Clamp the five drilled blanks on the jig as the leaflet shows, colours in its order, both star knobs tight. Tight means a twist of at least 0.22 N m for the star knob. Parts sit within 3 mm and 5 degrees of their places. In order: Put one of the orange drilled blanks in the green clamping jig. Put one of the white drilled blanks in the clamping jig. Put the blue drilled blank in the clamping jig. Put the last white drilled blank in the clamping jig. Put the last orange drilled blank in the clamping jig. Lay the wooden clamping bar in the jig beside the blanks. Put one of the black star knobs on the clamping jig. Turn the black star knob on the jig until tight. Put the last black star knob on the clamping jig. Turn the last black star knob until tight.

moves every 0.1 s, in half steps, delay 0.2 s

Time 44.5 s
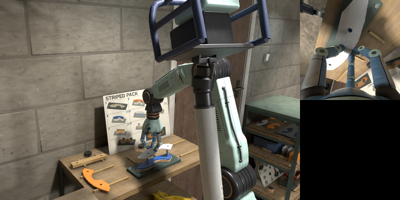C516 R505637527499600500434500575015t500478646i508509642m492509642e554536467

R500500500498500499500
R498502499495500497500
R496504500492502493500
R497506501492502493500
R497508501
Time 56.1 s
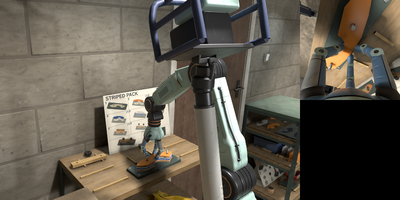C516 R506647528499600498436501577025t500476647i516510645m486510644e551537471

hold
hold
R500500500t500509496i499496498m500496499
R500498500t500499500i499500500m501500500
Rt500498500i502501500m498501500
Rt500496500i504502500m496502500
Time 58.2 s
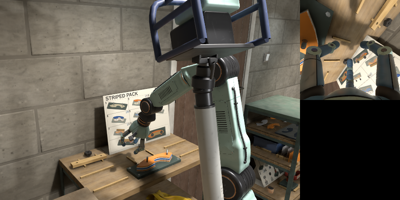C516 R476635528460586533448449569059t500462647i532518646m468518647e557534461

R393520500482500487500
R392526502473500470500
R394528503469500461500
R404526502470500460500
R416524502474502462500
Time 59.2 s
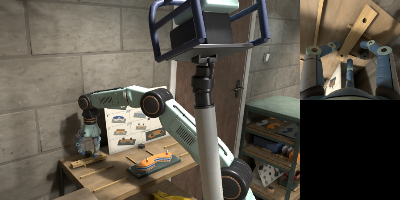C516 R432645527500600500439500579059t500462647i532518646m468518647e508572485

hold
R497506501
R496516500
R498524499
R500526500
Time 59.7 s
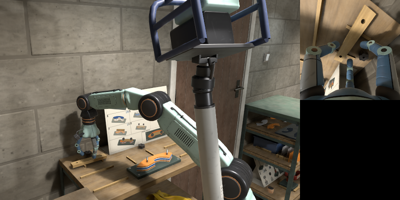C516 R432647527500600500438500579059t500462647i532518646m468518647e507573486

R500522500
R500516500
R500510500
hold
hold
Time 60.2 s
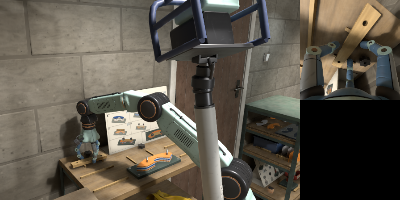C516 R432652527500600500438500579059t500462647i532518646m468518647e507574486

hold
Rt500505500i496498500m504498500
hold
Rt500505500i496498500m504498500
Rt500505500i496498500m504498500
Rt500505500i496498500m504498500
Rt500505500i496498500m504498500
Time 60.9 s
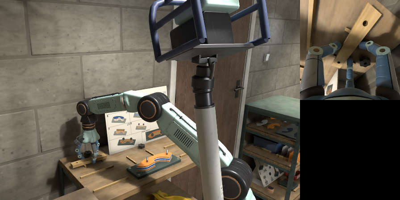C516 R432652527500600500438500579048t500468647i528516646m472516647e507574486

Rt500505500i496498500m504498500
Rt500500499i496497500m504497500
Rt500500499i501500500m504497500
Rm505497500
Rt500505499i497497499m503498499
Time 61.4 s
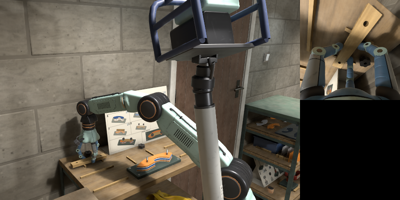C516 R432652527500600500438500579041t500470647i524514647m477514647e507574486

Rt500511497i489493496m508494496
Rt500515495i483490493m513491493
Rt500515494i485490493m513490492
R507492500t500515494m511490494
R521478500t500516494i496491497m505491497
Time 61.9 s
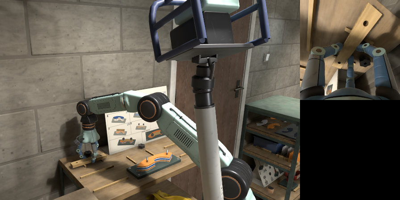C516 R432652527500600500438500579030t500472647i515513644m484513644e507574486

R544454500i499491499m501491499
R569430501i500490499m500490499
R588424500498498499500
R595440500i500489497m500489497
R598460502498500496500
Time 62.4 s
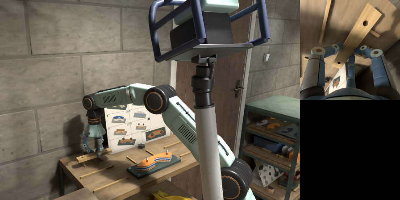C516 R443640527500600500438500579025t500472647i512512643m488512643e519559483

R599482500498500496500i501488498m499489498
R599494500498498496500
R598498502498498496500
R598500502t500516494i495492496m505492496
R598500499498498496500
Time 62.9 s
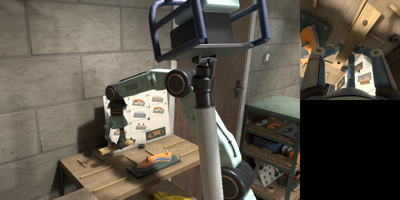C516 R470633527501600498437502578025t500471647i512511643m488512643e537545477

R598500499
R597500501
R597504501498500496500
R592508501
R576508500498498496500
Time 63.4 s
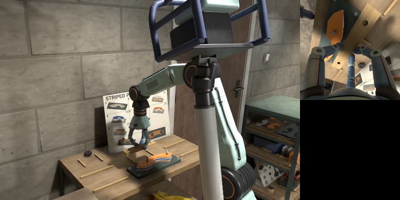C516 R497634527502600497436504577025t500471647i511512643m489512643e551537469

R553506501
R528504500
R511502502
hold
hold
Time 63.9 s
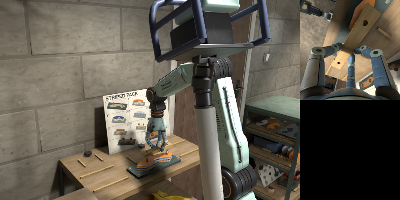C516 R512636527504600496436506576025t500471647i511512643m489512643e555535466

hold
R500504500498502503500
R500508500497502505500
R502510501
R500510500
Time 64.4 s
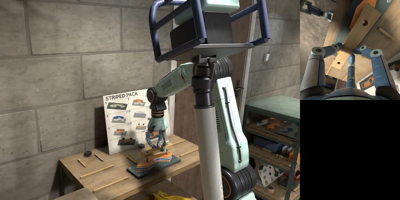C516 R512636528503600495436506577025t500471647i511512643m489512643e555535467

R500510500
R500510500
R500508500
R501508498
hold
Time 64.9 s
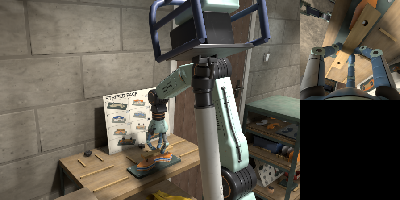C516 R512639528502600495436505577025t500471647i511512643m489512643e554536468

hold
hold
R499506502
R500512500
R500516500
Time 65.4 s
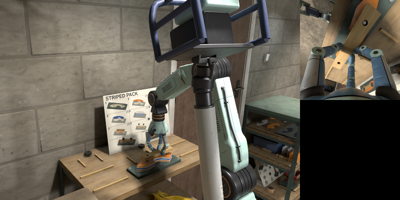C516 R512640527502600495436505577025t500471647i511512643m489512643e554536468

R500518500
R500516500
R500512500
hold
hold
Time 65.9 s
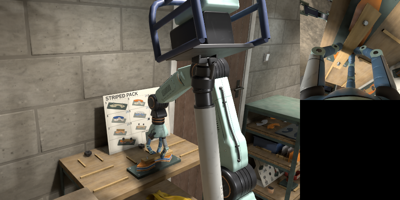C516 R512645528502600495436505577025t500471647i511512643m489512643e553537470

hold
R500498500t500514495i497494498m503494498
Rt500507498i504499501m496499501
R500498500t500500499i513504503m487504503
Rt500497500i515505504m485505504
Rt500496500i515505503m484505503
Rt500497500i510502502m490502502
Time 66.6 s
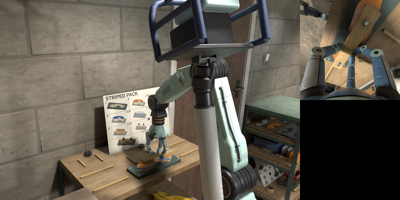C516 R512644527502600495436505577033t500471647i517514645m483514644e553537469

R500498500t500499500i504500500m496500500
R500488500m498499500
R500476500i499499500m500499500
R496460500501498503500i499499500m501499500
R485454498504492505500
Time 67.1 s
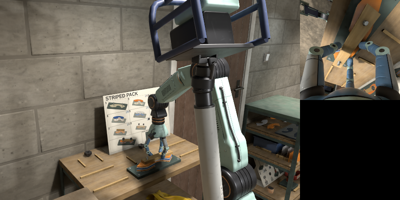C516 R512643527502600495436505577050t500468647i528517647m471517647e553536468

R454466492513478510500
R420486486522462518500
R392496483532446525500
R375500480537436531500
R373500484540434530500
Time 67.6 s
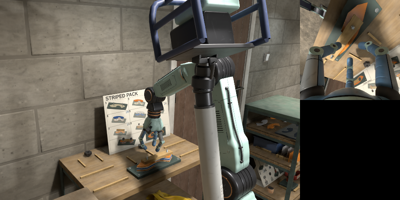C516 R499635526492599507422490561048t500468647i528516647m472516647e556534463

R377502488542436527500
R383504494538436518500
R389508500534436506500
R394512510527438493500
R402516517522438483500
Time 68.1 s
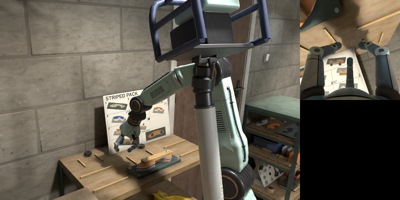C516 R465635523462589526408461497048t500468647i528516647m472516647e550536465

R410520524516438472500
R419520531511438465500
R427518538504440461500
R431518543499444462500
R440520544495456469500
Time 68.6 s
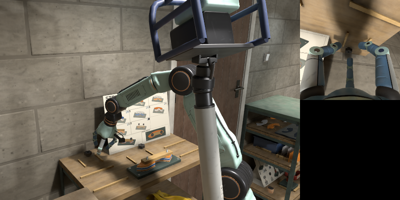C516 R441639529471594519421487440048t500468647i528516647m472516647e526551478

R450520542492472474500
R462518538490486478500
R470518531491496483500
R480514523494502490500
R490508513497502494500
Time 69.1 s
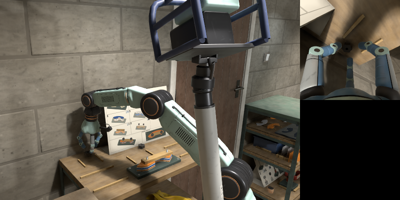C516 R428644539493600506441501419048t500468647i528516647m472516647e504582491

R496502507
hold
hold
hold
R496508500
